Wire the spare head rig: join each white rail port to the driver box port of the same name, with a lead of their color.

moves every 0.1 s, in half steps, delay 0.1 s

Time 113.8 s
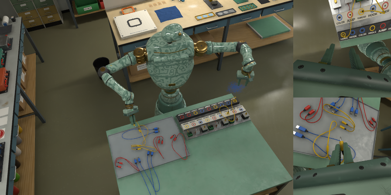C551 R437877493506578438435455438009e386822580 L646850548500600500401500517041e655815617

R488364495485468585500
R488360495490472587500e526436459
R490364494498476585500e532406462
R491368496503480582500e542380468
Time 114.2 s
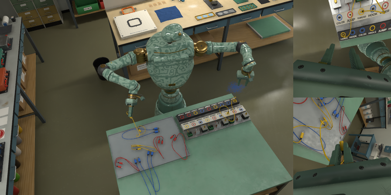C551 R435849492477566428487425435009e389812575 L646850548500600500401500517041e655815617

R487364498508484582500e550370480
R483356498512486586500e559370491
R477352494519490590500
R471354488522494591500
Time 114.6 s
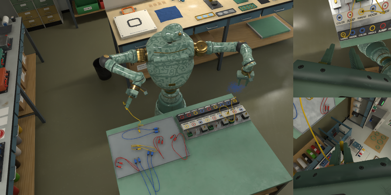C551 R432821491451548427539437432009e398787571 L646850548500600500401500517041e655815617

R460362481526498586500
R451370476529500580500
R445382473529502562500
R443392470524504544500
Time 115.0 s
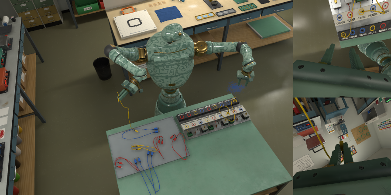C551 R424793487431527433565482426009e411767574 L646850548500600500401500517041e655815617

R444406469519504522500
R449416468514502504500
R450424470510500493500
R450434470508500489500
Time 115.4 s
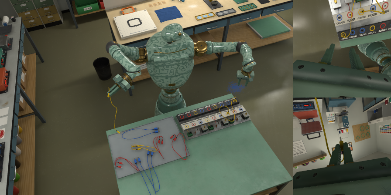C551 R413774481426526438564500423009e415761576 L646850548500600500401500517041e655815617

R449448468507500492500
R451460467504500495500
R453472471
R456478474501500497500
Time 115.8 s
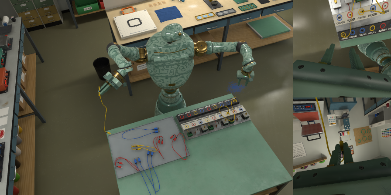C551 R402764474427533440564500423009e417762573 L646850548500600500401500517041e655815617

R458482477
R466484480
R477488487
hold
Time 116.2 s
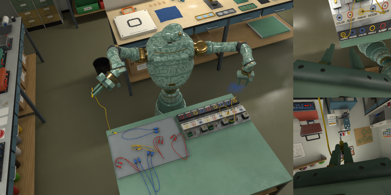C551 R394761470427534440563500423009e418764570 L646850548500600500401500517041e655815617

R498498501
hold
hold
hold
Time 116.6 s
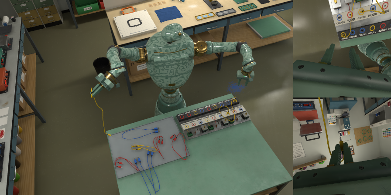C551 R393761469427534440564500423009e418765569 L646850548500600500401500517041e655815617

hold
hold
hold
hold
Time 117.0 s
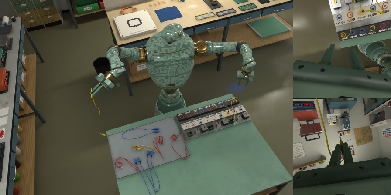C551 R393761469427534440564500423009e418765569 L646850548500600500401500517041e655815617

hold
hold
hold
hold
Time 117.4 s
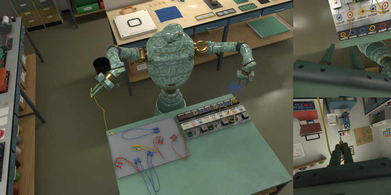C551 R393761469427534440564500423009e418765569 L646850548500600500401500517041e655815617

hold
hold
B499499503
B499497510
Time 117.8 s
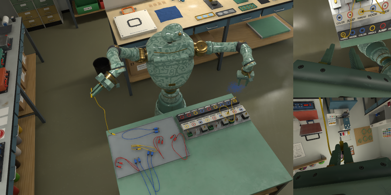C551 R393761469427534440564500423009e418765569 L646850548500600500401500517041e655815617

B498494520
B497492529
R498500501 B496490536
B495488543
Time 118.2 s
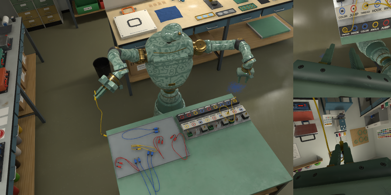C551 R401761462431534436568500427009e419765565 L649850557500600500401500510041e654815625

B494486550
B494484557
B494482563
B493481568
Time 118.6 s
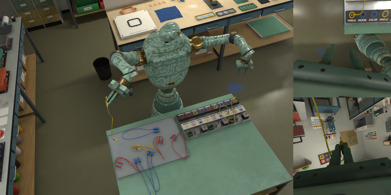C551 R422761449442534426579500438009e424765554 L652850580500600500400500495041e647815646

B492480573
B492478578
B492477581
B491476584
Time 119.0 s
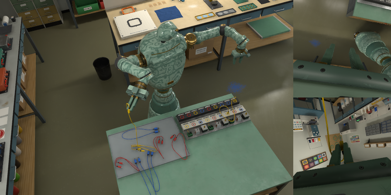C551 R454761435459534415590500457009e433765538 L651850613500600500404500474041e632815676

B491476585
B492476586
B492475587
B491475587
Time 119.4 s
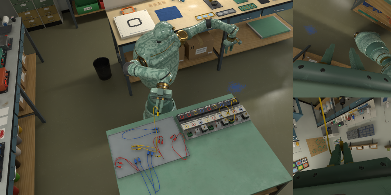C551 R494761429482534408598500480009e448765523 L640850650500600499413500451041e607815705

B491476584
B492477581
R500498500500498500500 B492478578
R502500499 B492479575
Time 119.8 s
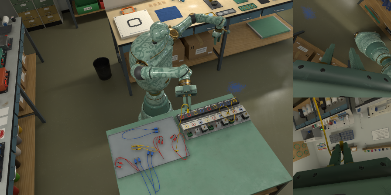C551 R533761432504534406600500505009e466765512 L621850681500600499427500431041e576815728

B493480571
B494481565
B494484558
B494485553
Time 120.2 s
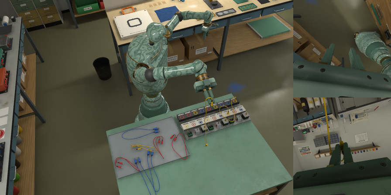C551 R564761441524534409597500525009e482765506 L601850703500600499443500418041e546815740

B495487546
B496489539
B496492530
B497494522
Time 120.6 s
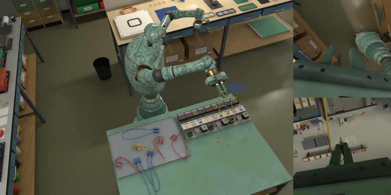C551 R582761450535534413593500537009e494765505 L586850715500600499454500411041e524815745

B498496514
hold
hold
hold
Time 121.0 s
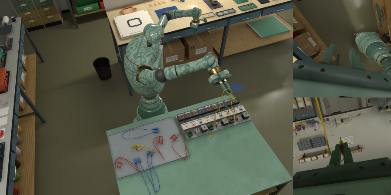C551 R587761453538534414591500540009e498765504 L581850718500600499457500410041e517815746

hold
hold
hold
hold
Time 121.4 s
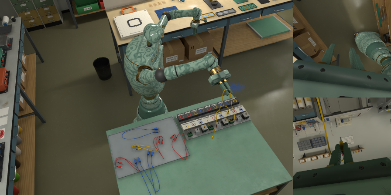C551 R587761453538534414591500540009e498765504 L581850718500600500457500410041e517815746

hold
hold
hold
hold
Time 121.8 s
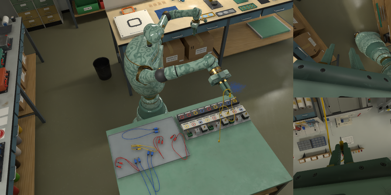C551 R587761453538534414591500540009e498765504 L581850718500600500457500410041e517815746

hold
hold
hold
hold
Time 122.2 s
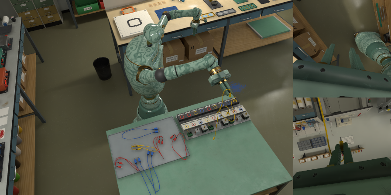C551 R587761453538534414591500540009e498765504 L581850718500600500457500410041e517815746

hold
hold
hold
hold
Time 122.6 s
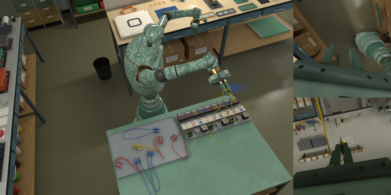C551 R587761453538534414591500540009e498765504 L581850718500600500457500410041e517815746

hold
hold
R501512490
R504528478
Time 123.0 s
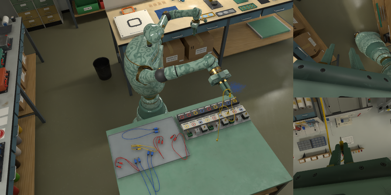C551 R587761453538534414591500540009e498765504 L581850718500600500457500410041e517815746

R508546464
R509558454500502500500
R512566450
R511564453
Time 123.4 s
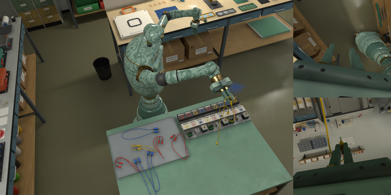C551 R589771445537534414592500539009e499769501 L581850718500600500457500410041e517815746

R509554466
R506542477500500500500
R504536486
R504534491
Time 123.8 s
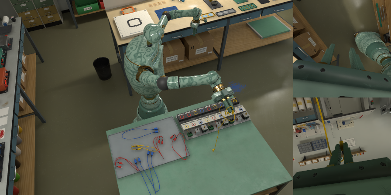C551 R591782438537534413592500539009e500775497 L581850718500600500457500410041e517815746

R504536495
R502538499
R502548508500502500500
R503556519
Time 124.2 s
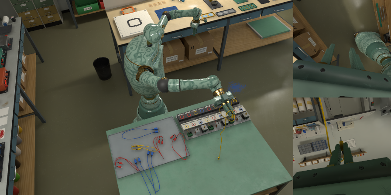C551 R592790438537534413592500539009e500778495 L581850718500600500457500410041e517815746

R505572534
R504586550
R505594572504500503500
R506594592508502502500
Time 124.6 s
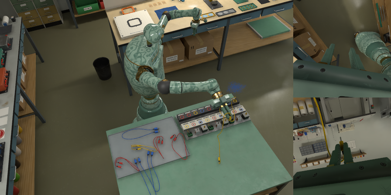C551 R593806446536534413592500538009e501781494 L581850718500600500457500410041e517815746

R509584609511504503500
R510576620512504505500
R511570621513504507500
R511570621514506504500
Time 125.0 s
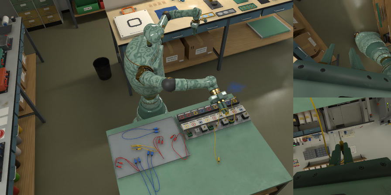C551 R595824469533541415593500537009e508781498 L581850718500600500457500410041e517815746

R509570622514506504500
R510570624514504504500
R511568621514504506500e558526553
R511570621514504506500
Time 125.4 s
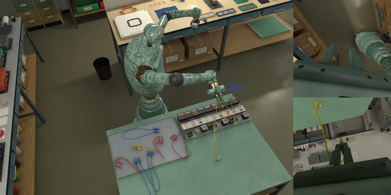C551 R597838495529550418594499533009e520782509 L581850718500600500457500410041e517815746

R510570620514504504500
R511570621512504505500
R509574618512504505500
R510580611511504503500
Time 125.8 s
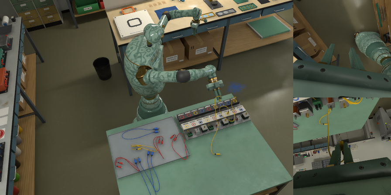C551 R600853520524558422595500530009e532790523 L581850718500600500457500410041e517815746

R508592591507502501500
R506600570e530576552
R504594546e523578538
R504580528
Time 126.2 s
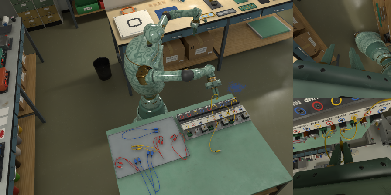C551 R601873538522561424596500528009e540803537 L581850718500600500457500410041e517815746

R500560513
R500542504
R498522501503500501500
R499506498
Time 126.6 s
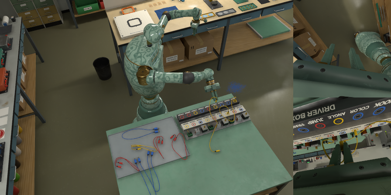C551 R602885540522561424596500528009e542814541 L581850718500600500457500410041e517815746

hold
hold
R501514497
R504528495
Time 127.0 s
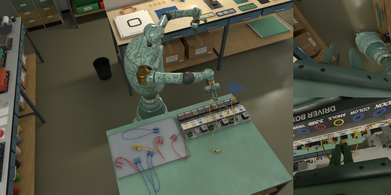C551 R602885540522562425596500528009e542814541 L581850718500600499457500410041e517815746

R504534495
R504530498
R500518500
hold
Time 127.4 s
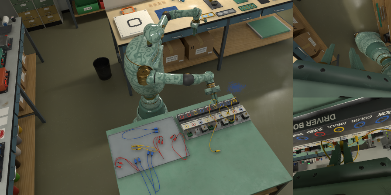C551 R603892540522562425596500528009e542819543 L581850718500600500457500410041e517815746

hold
hold
R499506498
R499514498
R499518498
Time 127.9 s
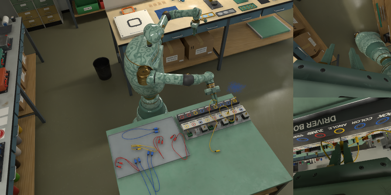C551 R603893539522562425596500528009e542820543 L581850718500600500457500410041e517815746

R500516500
R500514500
R500510500
R499508498
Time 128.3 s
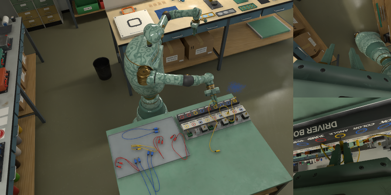C551 R603896539522562425596500528009e542823544 L581850718500600500457500410041e517815746

R497508499
R497506499
R498504501500500500500
hold
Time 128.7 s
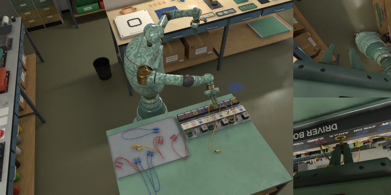C551 R603897539522562424596500528009e542824544 L581850718500600499457500410041e517815746

hold
R497508499
R497514499
R499520498503500501500
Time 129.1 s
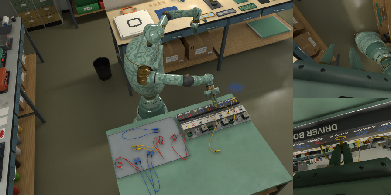C551 R603898539522561424596500528009e542825544 L581850718500600499457500410041e517815746

R499524498505500502500
R499526498
R499528498506500503500
hold
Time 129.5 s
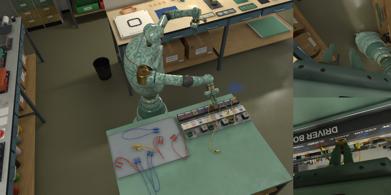C551 R603899539523561424596499528009e542826545 L581850718500600499457500410041e517815746

hold
hold
R499512498504498503500
R497504499501498502500
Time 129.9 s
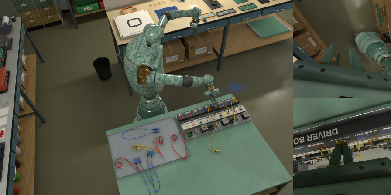C551 R603900539522562424596499528009e542827545 L581850718500600499457500410041e517815746

R497500499501500502500
R497496499
hold
R498496501500500500500
hold
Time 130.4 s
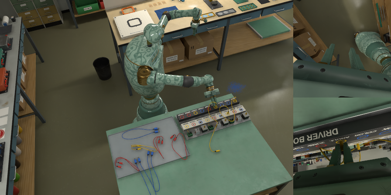C551 R603900539522562425596500528009e542826544 L581850718500600499457500410041e517815746

hold
R498496501500500500531 L495504516501502502500
R499498498 L490510537505504504500
L485516560508508507500
R498500501 L484520579512510509500
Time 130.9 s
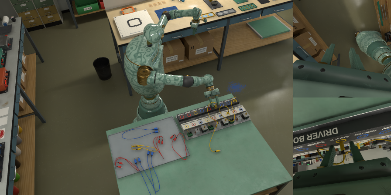C551 R603900539522562425596500528040e542826544 L581851722499600501455500410041e516815746

R495486512 L479524595517514516500
R492468523 L476526611520518521500
R488446532503502496500 L475528618522522524500
R483432532508504489500 L473528619522522524500
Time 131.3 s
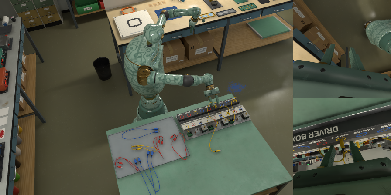C551 R602897541523562425596500528040e542823545 L576856741489599512447504416041e512813747

R478416514521510475500e489432438 L474528616523522526500
R476404490535514460500e473418399 L474526616523522526500
R470408466547520452500e451418372 L476524615521520527500
R464424454552522449500e433436363 L477522613520518525500
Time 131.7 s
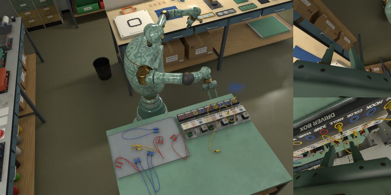C551 R598880545530568433595480522040e540809533 L571862765474592529433504426041e513814747

R458442448558526451500e419466357 L478524603517516523500
R454458445560526456500 L483522586513512516500
R455466442563528461500 L488512563509508509500
R452474440565528465500 L491508543506506506500
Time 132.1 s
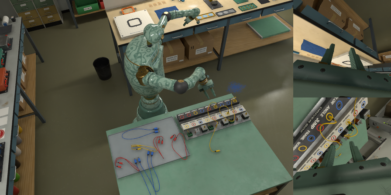C551 R590867535546577456584446491040e524801505 L566867787463583542425500433041e516818746

R450480441566528471500 L496504522
R450482441568528475500
R451482438570530478500
R448482437571528484500 L499498498502500499500
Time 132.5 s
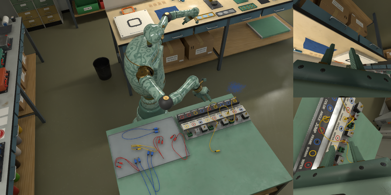C551 R580862523557581483565444449040e497811483 L565868793462581544424499435041e518819746

R444480435569526490500
R441478432570526494500
R443478433562522496500
R452480440552516499500
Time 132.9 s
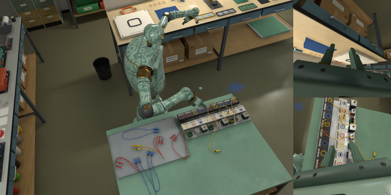C551 R569858509563577511547474416040e467816475 L565868792462581545424500435041e517819746

R464484454535510502500
R475488470522506502500
R486496487
R494500497504500500500
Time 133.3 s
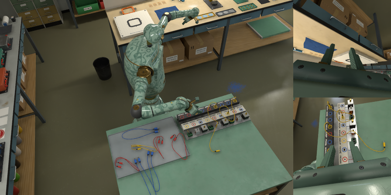C551 R560855499565571526539498408040e453817476 L565868792462581545424500435041e517819746

hold
R500500500500500500500 L500500500
hold
B500500497
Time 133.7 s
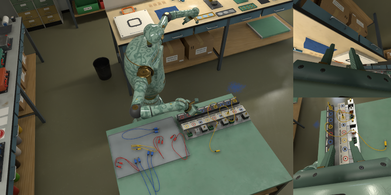C551 R560855498565571527539500408040e452817477 L565868792462581545424500435041e517819746

B500500493
B500501487
B500502482
B500502476
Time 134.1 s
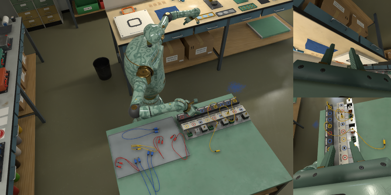C551 R557855497566571526537500407040e450817477 L568868791463581545423500437041e520819745

B500502471
B500502466
R499500498 B500502461
B500503456
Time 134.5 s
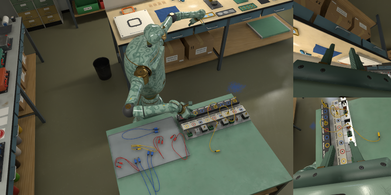C551 R548855491568571520529500404040e439817480 L583868783467581548418500443041e530819741

B500504451
B501504446
B501504442
B500504438
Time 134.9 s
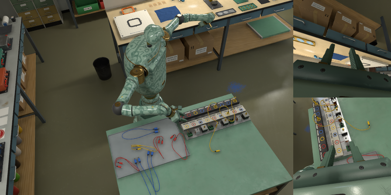C551 R530855482570571511516500401040e420817486 L605868766474581552411500455041e548819732

B500504435
B500504431
B501505428
B501505424
